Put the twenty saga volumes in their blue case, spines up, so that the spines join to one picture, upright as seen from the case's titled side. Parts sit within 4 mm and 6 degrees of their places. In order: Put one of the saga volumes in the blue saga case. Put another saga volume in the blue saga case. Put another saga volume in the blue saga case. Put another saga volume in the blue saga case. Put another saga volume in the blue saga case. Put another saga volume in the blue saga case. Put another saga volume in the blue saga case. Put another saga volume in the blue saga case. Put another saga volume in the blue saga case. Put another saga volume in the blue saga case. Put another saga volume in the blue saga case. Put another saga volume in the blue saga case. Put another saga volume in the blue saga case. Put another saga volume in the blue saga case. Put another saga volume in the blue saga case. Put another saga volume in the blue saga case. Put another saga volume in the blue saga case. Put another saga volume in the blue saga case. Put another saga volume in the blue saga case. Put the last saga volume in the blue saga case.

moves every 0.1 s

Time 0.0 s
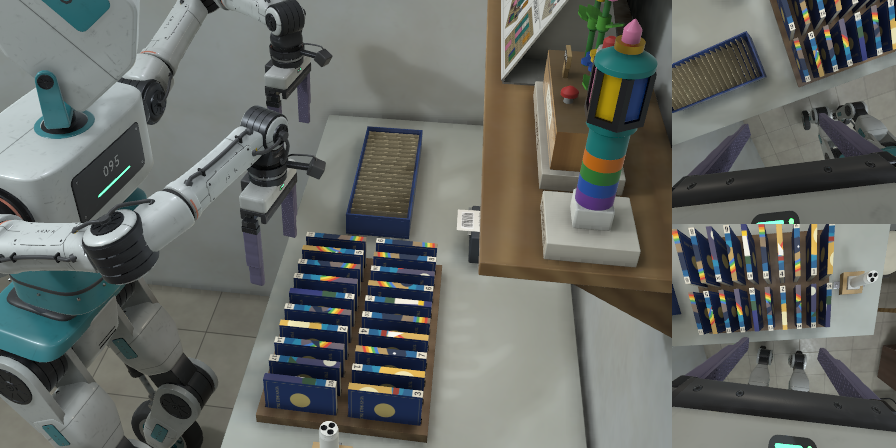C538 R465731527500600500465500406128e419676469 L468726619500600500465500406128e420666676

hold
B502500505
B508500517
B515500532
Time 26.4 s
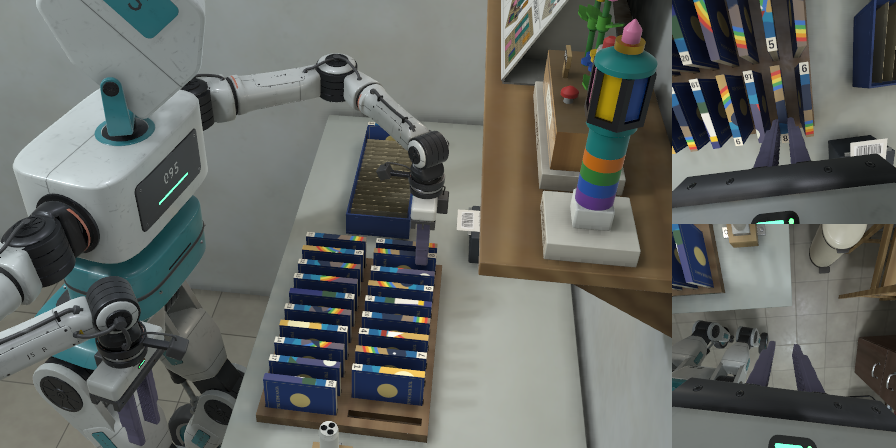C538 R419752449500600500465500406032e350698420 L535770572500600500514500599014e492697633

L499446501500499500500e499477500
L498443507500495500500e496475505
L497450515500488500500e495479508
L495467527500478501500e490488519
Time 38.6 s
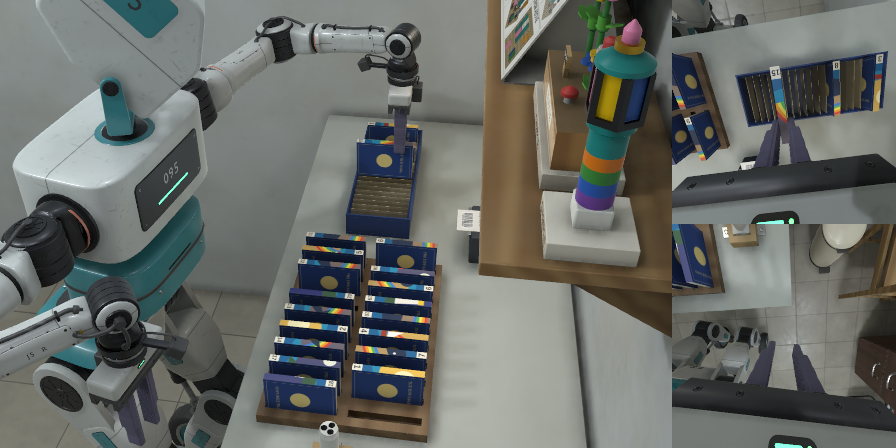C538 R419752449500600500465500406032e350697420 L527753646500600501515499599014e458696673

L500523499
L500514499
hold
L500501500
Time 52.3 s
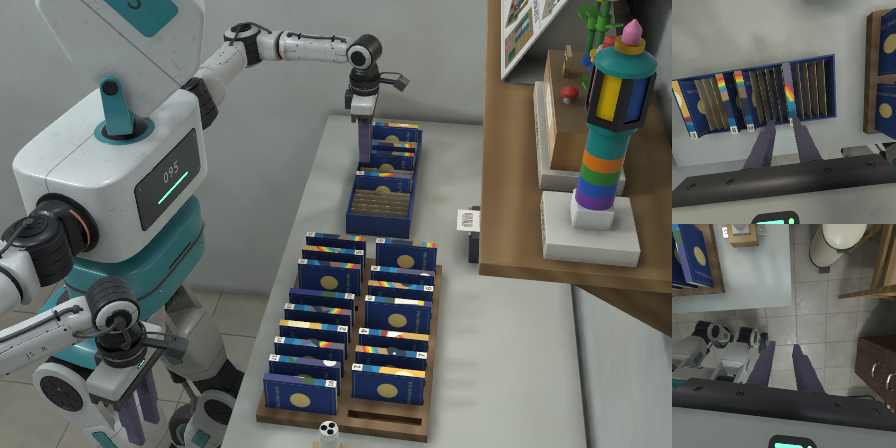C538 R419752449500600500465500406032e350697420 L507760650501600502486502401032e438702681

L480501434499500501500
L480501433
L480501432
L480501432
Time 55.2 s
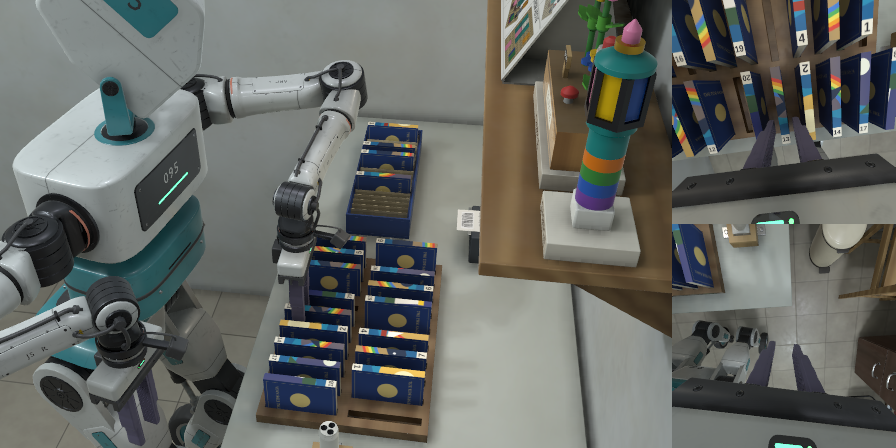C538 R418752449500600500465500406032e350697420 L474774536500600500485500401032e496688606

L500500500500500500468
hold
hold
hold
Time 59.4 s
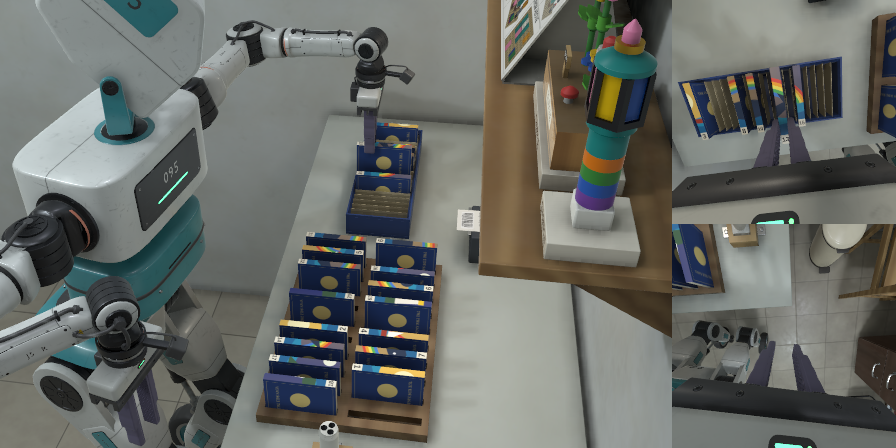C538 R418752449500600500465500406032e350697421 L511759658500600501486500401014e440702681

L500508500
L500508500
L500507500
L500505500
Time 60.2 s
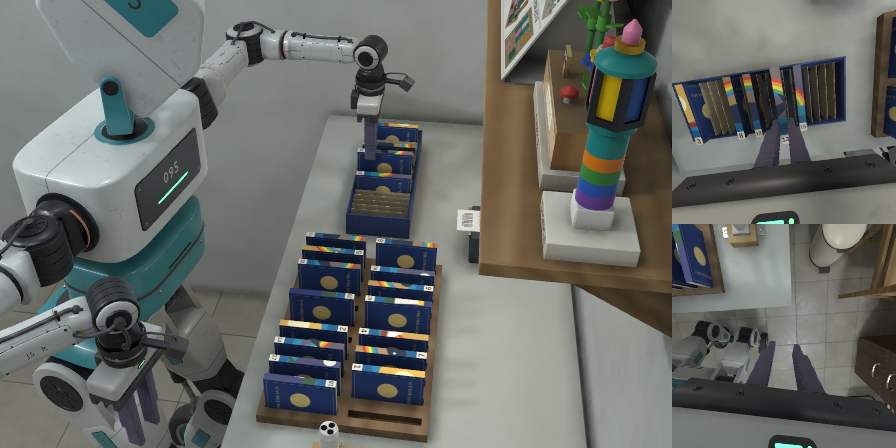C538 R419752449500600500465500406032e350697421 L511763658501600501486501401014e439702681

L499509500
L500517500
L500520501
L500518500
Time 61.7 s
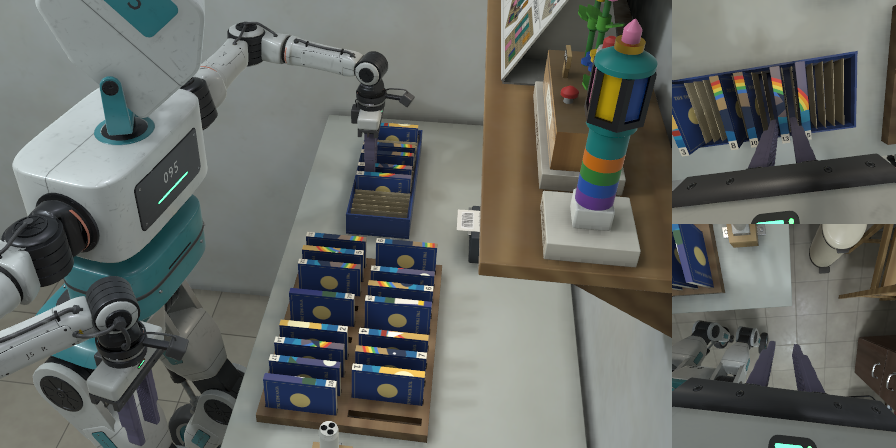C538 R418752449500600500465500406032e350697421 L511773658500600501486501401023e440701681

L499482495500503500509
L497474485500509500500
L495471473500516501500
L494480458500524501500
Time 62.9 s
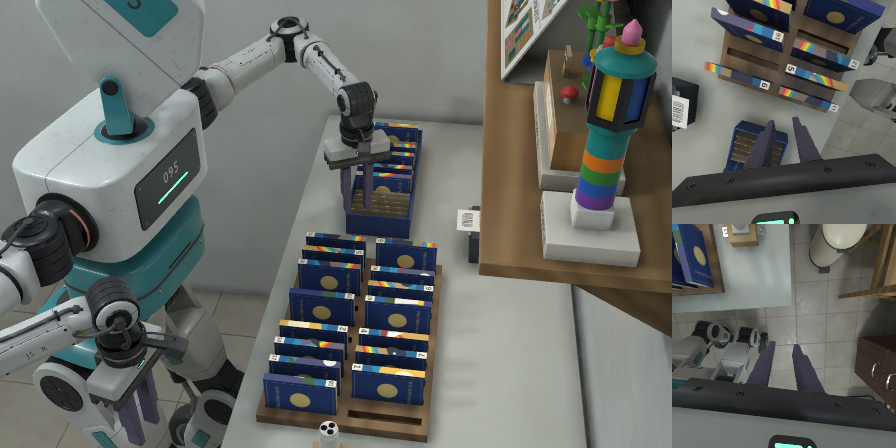C538 R418752449500600500465500406032e350697420 L502760599500600501403501476032e469692666

L490500437499536500500
L490500437499536500500
L490500436499536501500
L490500436499536500500e530492443
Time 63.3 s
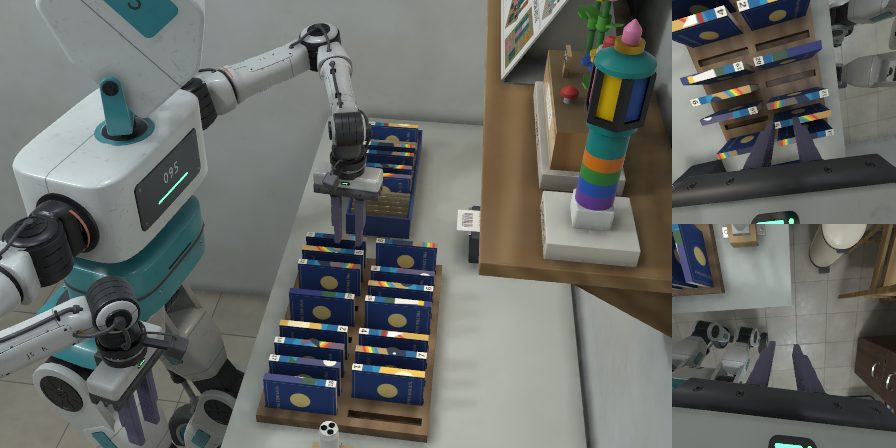C538 R419752449500600500465500406032e350697420 L497761571500600501405499530032e486687645

L490500436499536500500e525494440
L490499436499536500500e519495440
L490500437499536500500
L491501437499536499500
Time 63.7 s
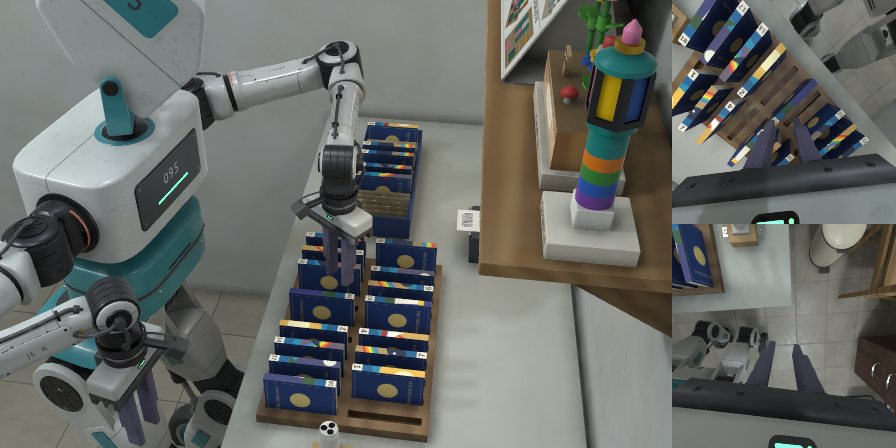C538 R418752449500600500465500406032e350697420 L493761543499600501435499576032e495685617

L491503437499536499500
L491507437499536500500e498507438
L491509437499535500500e493509441
L492510444499532499500e489510446
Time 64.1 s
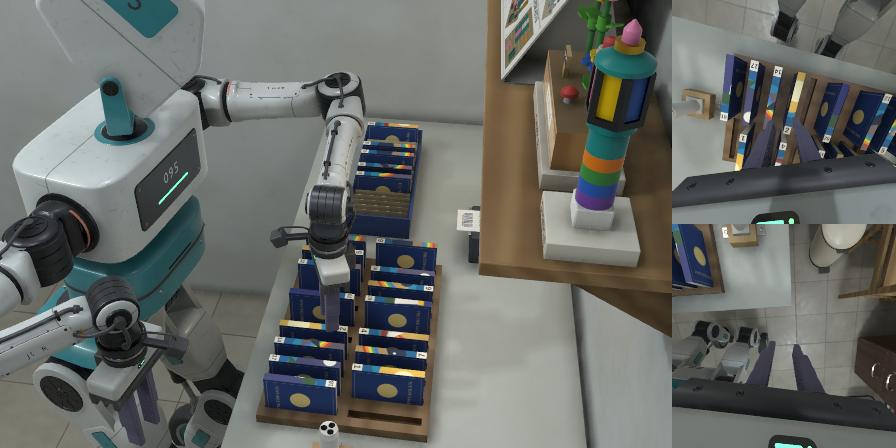C538 R419752449500600500465500406032e350697420 L488763516499600501484499599032e494688590

L494510454499526499500e488509457
L497508469499518499500
L500505481498511499500
L501503491
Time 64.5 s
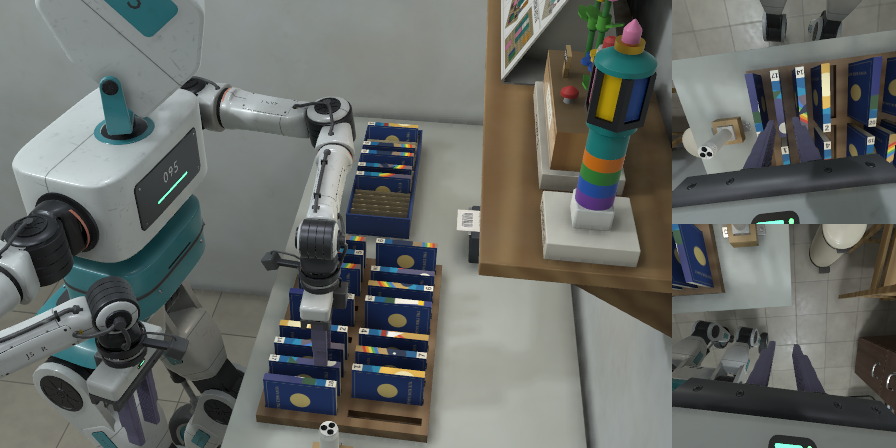C538 R418752449500600500465500406032e350697421 L486767501500600501514499599032e490692575

L502500497499501500500
hold
L501500501
hold
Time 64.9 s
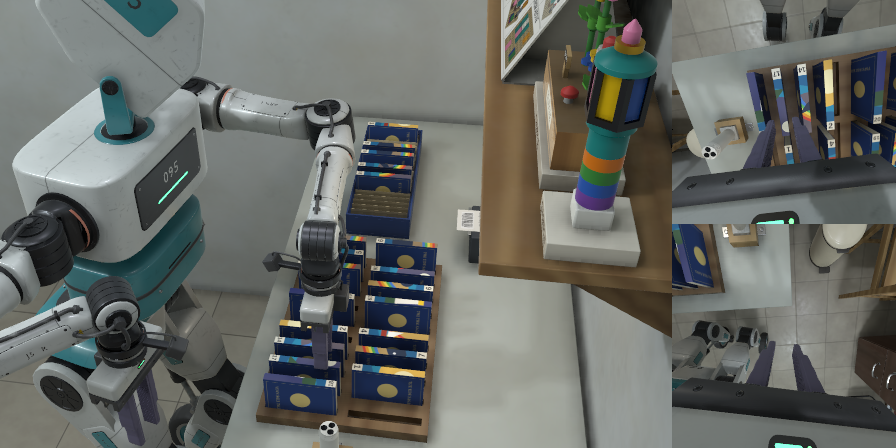C538 R418752449500600500465500406032e350697421 L486767500500600500515500599032e490692575

hold
L500507500
L499513500
L499515500501500500500
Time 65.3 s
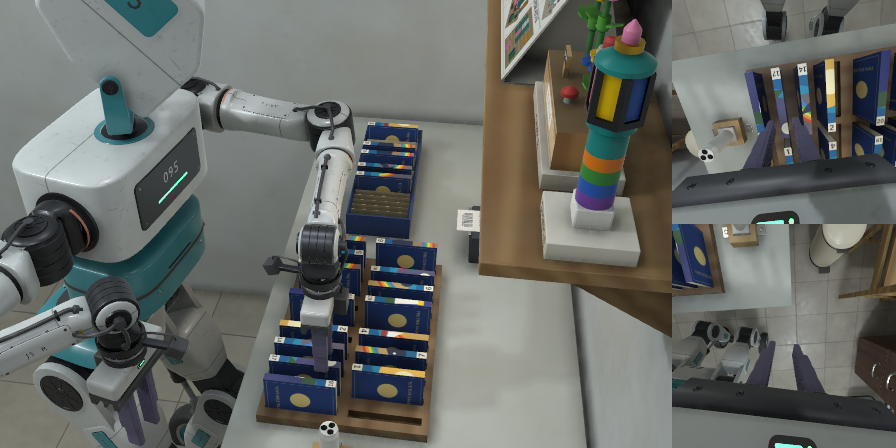C538 R418752449500600500465500406032e350697421 L486770500500600500515500599032e490694575

L500513500
L500509500
L500505500
hold
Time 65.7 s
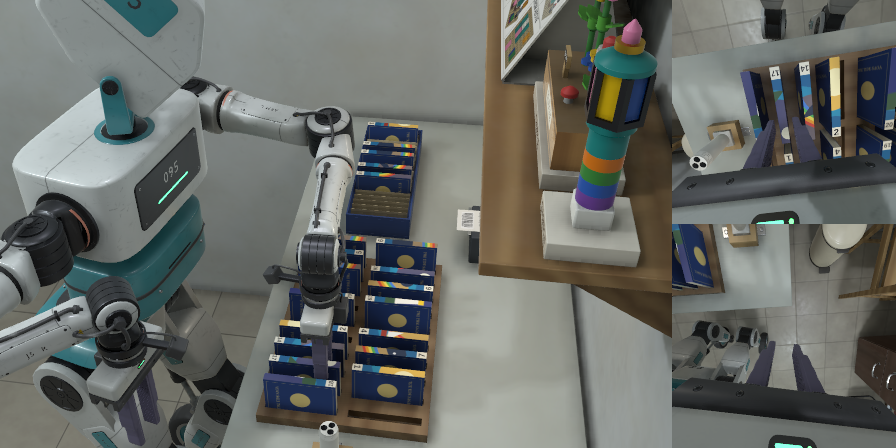C538 R419752449500600500465500406032e350697421 L486774500500600501515499599032e489696574

hold
L500500500500500500468
hold
hold
hold
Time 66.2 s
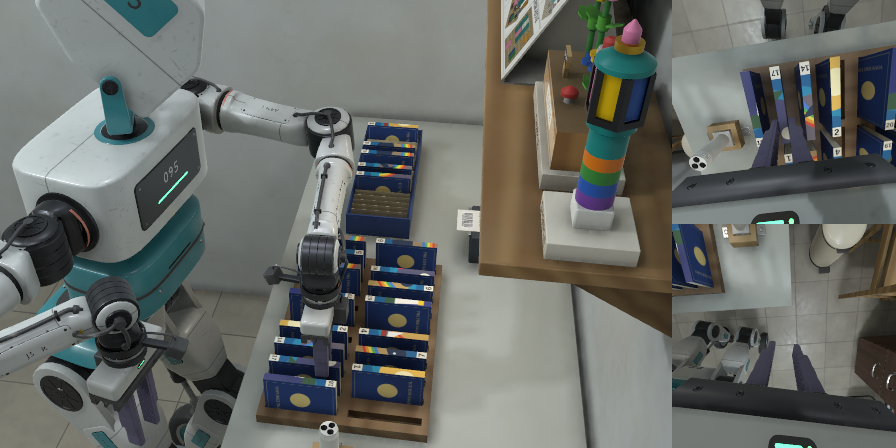C538 R418752449500600500465500406032e350697421 L486774500500600501515499599014e489696574

hold
hold
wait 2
L500491500
L500479500
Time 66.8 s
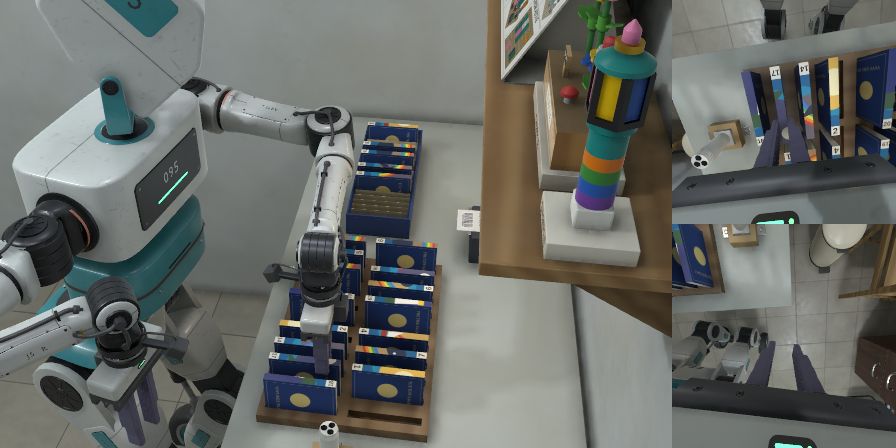C538 R419752449500600500465500406032e350697421 L486771500500600501515499599014e489695574

L500460500e499477502
L500446501e498470504
L502443507e499471508
L504450516e501474514
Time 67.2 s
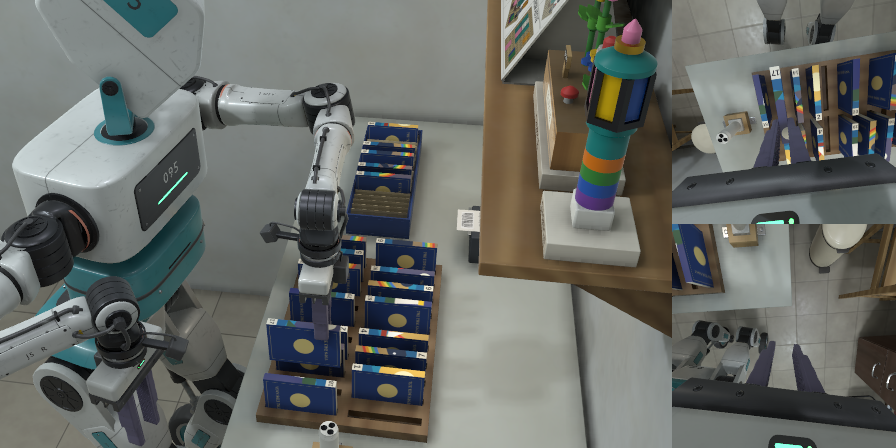C538 R418752449500600500465500406032e350697421 L487749502500600500515500599014e489684576

L509467530
L513484543
L517495555
L519498563e509499562
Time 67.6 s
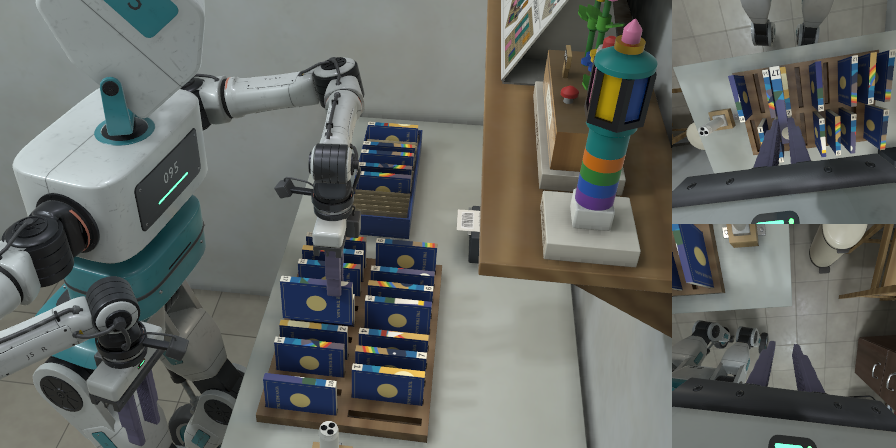C538 R419752449500600500465500406032e350697421 L493743522500600500515500599014e493680594

L519500567e504500565
L519500568e499505564
L520501567e493506564
L520501567
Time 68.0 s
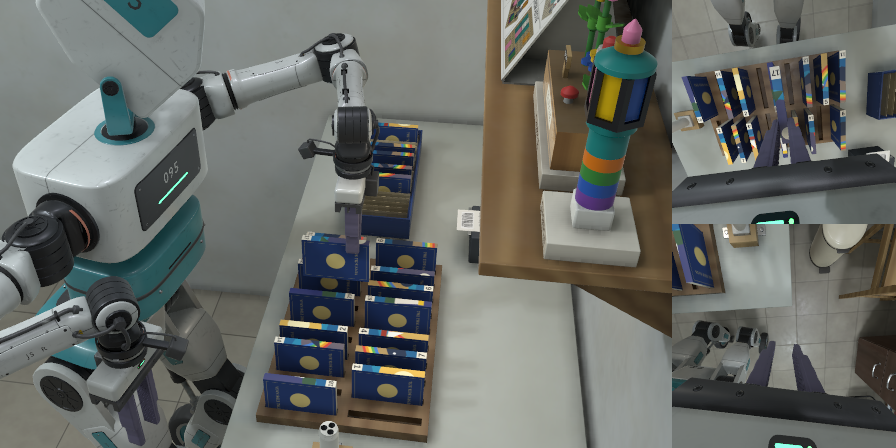C538 R419752449500600500465500406032e350697421 L501743552500600500515500599014e493682623

L519500567
L519500567
L520500567e475508550
L520500567e472507546
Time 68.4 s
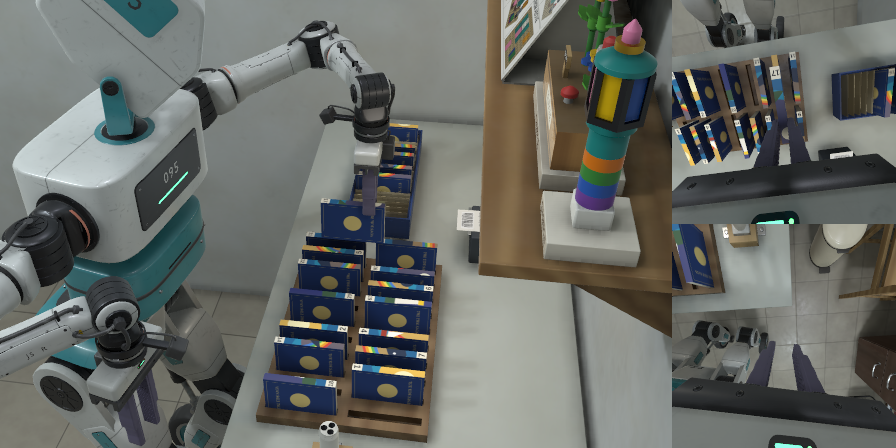C538 R419752449500600500465500406032e350697421 L509743581500600500515500599014e484686648

L520500566e471509541
L520500567e471509535
L520500567
L520500566
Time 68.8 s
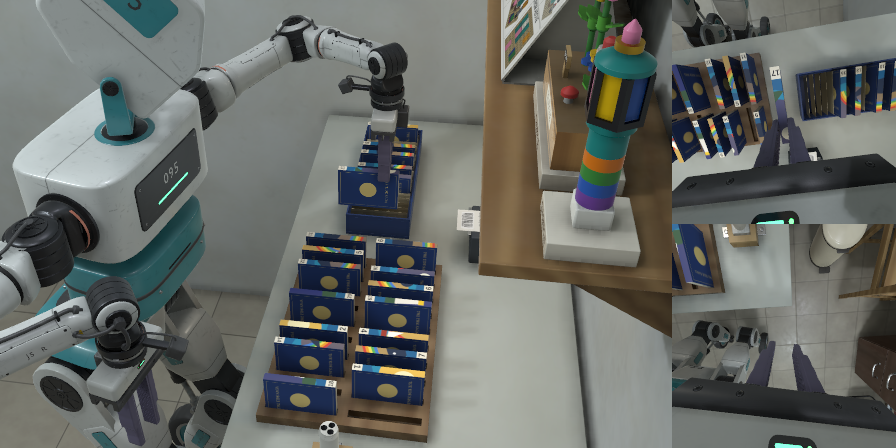C538 R418752449500600500465500406032e350697421 L518743610500600500515500599014e470690664

L520500563
L518500559
L515500548
L511503534
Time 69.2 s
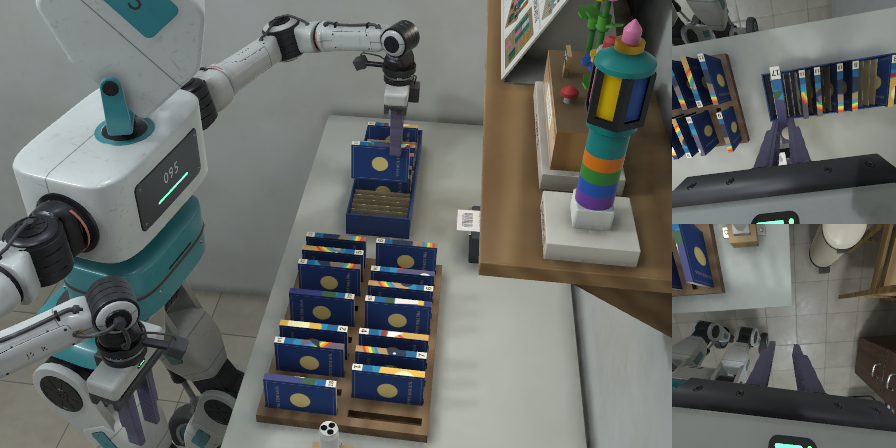C538 R419752449500600500465500406032e350697421 L525743633499600500515500599014e462693670

L507511519
L503519508
L501526502501500499500
L500529500
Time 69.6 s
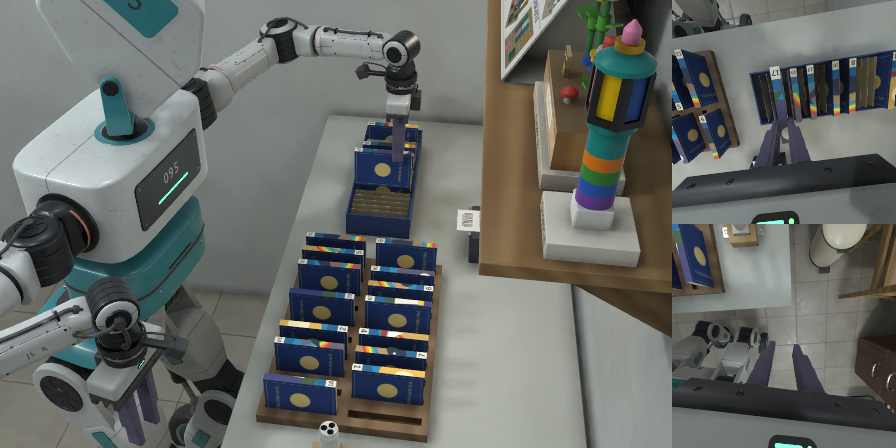C538 R419752449500600500465500406032e350697420 L526752637500600501515499599014e460695672

L500523499
L500514499
L500506500
L500501500
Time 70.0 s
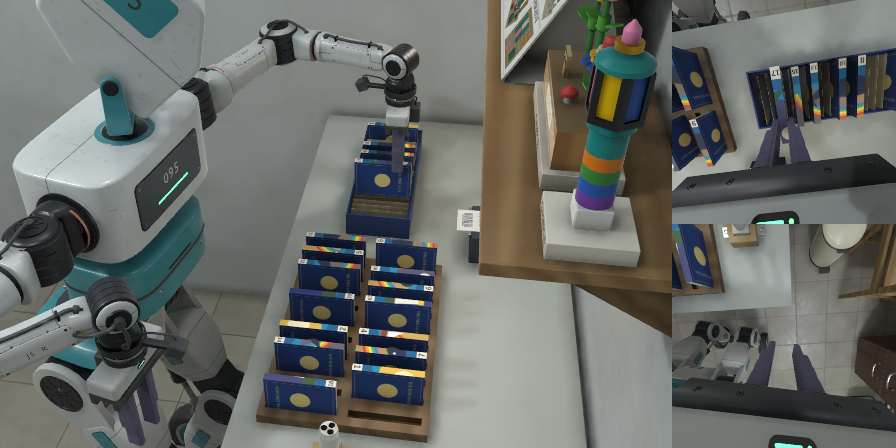C538 R419752449500600500465500406032e350697420 L526758637500600501515499599014e460696672

hold
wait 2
L500501499500500501500
L500504499
L500507499
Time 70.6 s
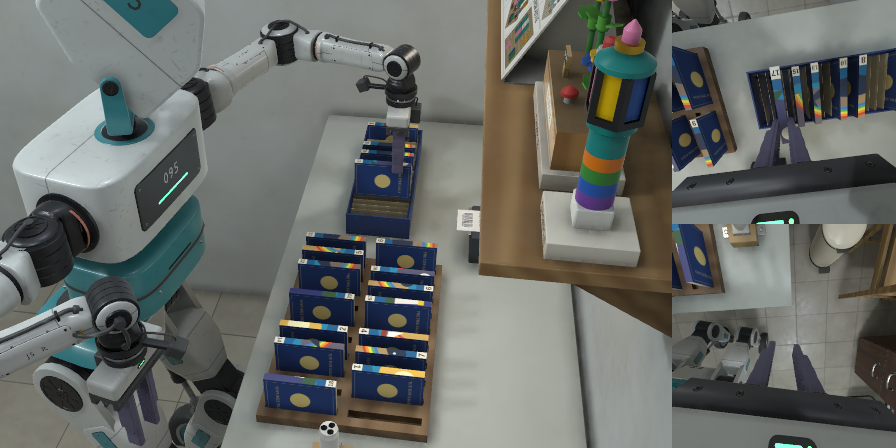C538 R419752449500600500465500406032e350697420 L526759637500600501515499599014e460696672

L500508500
L500508500
L500507500
L499505500
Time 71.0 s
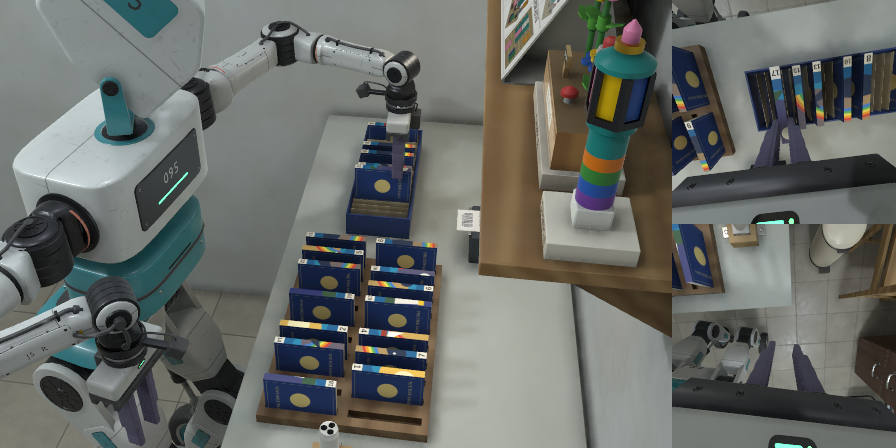C538 R418752449500600500465500406032e350697420 L526762637499600501515499599014e460697672

L500504500
hold
hold
hold
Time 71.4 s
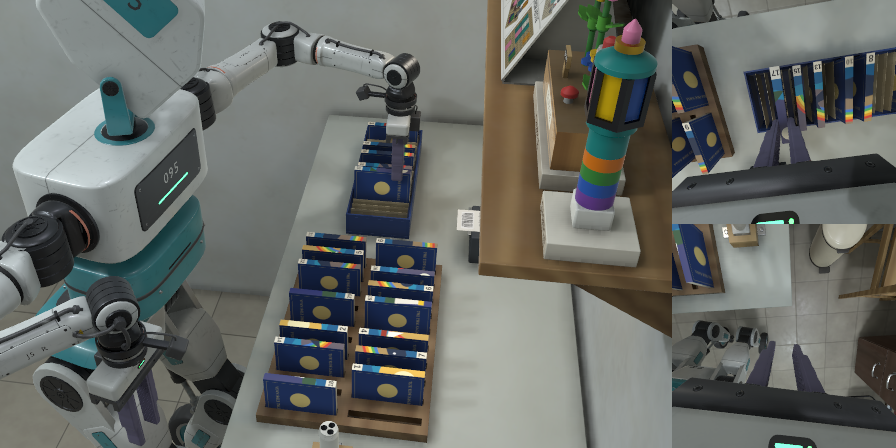C538 R419752449500600500465500406032e350697420 L526763637499600501515499599014e460697672

L500508500
L499516500
L499519500
L499518500
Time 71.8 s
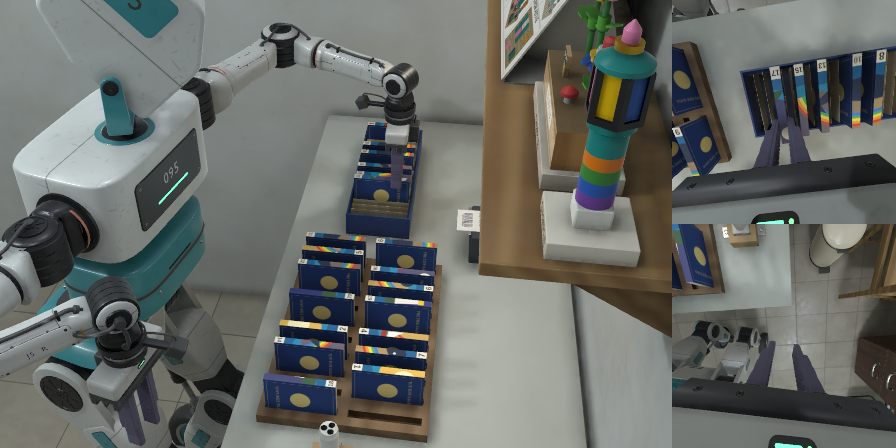C538 R419752449500600500465500406032e350697420 L526770637500600501515499599014e460698672

L500513500
L500508500500499500510
L500503500500499500509
L500500500500500500500
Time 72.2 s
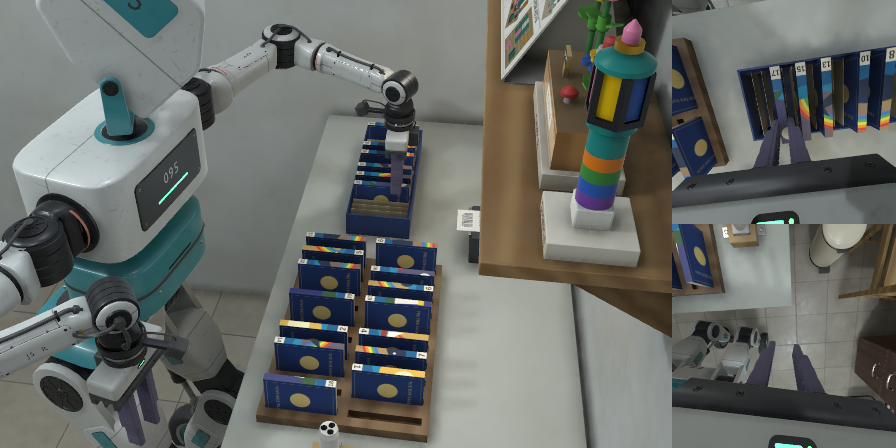C538 R419752449500600500465500406032e350697420 L526773637500600501514499599014e460699672

hold
hold
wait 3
L500499500
L500491498
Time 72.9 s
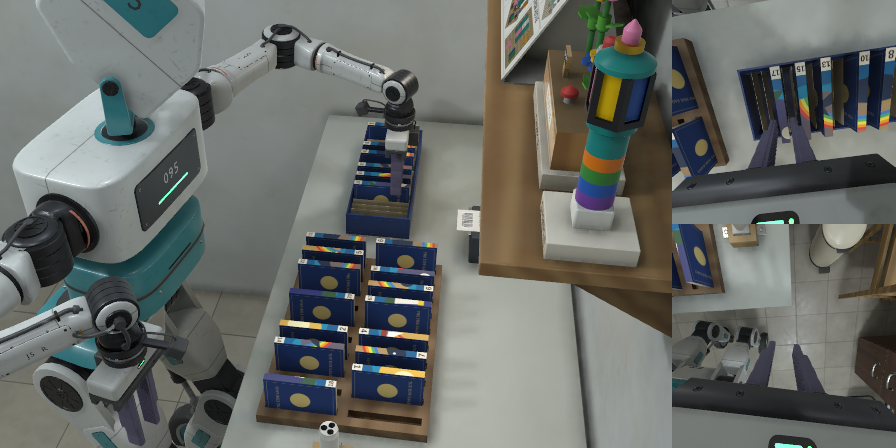C538 R418752449500600500465500406032e350697420 L526773637500600501514499599023e460699672

L500481495500500500509e501495499
Re499498500 L500473485e506492496
L502471474e512492491
L503481460e520492485
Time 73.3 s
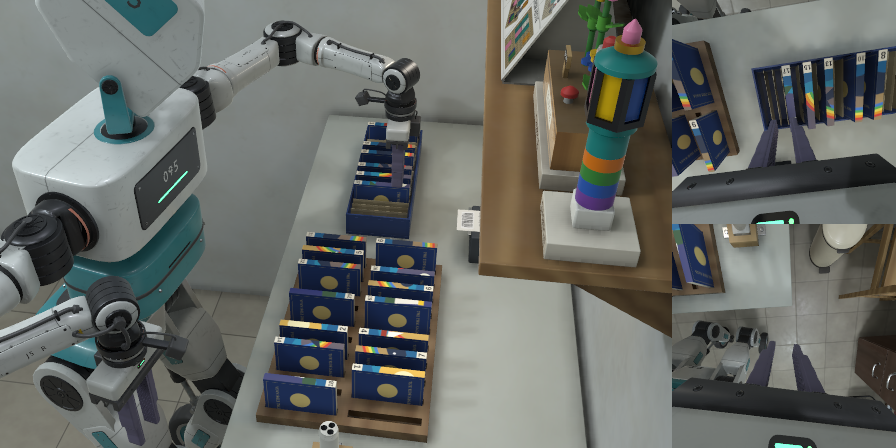C538 R418752449500600500465500406032e350697421 L526762630500600501514499599023e463696670

L504492448e527494479
L504499441e531495473
L504501439
L504500438499500500500
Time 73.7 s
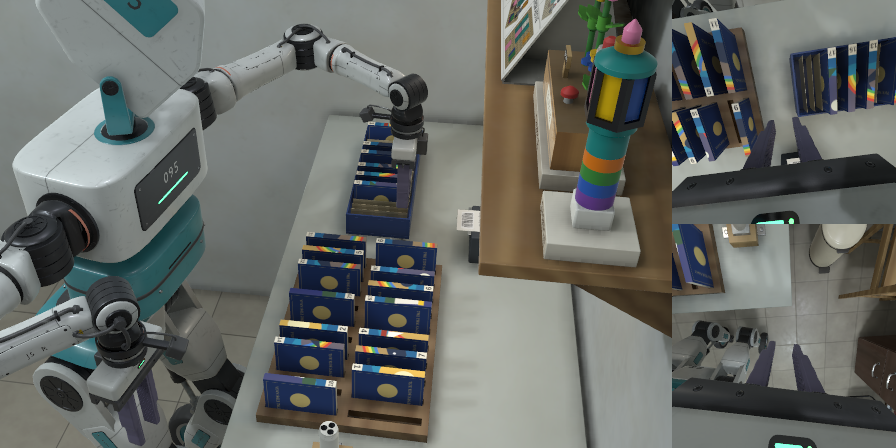C538 R419752449500600500465500406032e350697420 L528761606500600501514499599032e476693659

L505500438
L505502438
L504504438e525496456
L504506438e522496453
